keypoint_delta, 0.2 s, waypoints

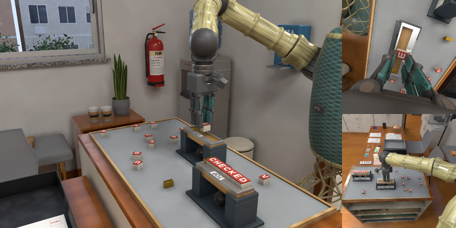R 94 301 881, 0 100 0, -88 0 -47, 25. Camera 445, 0 31 95, 100 1 0

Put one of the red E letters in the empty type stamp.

R506500490478500488522500511
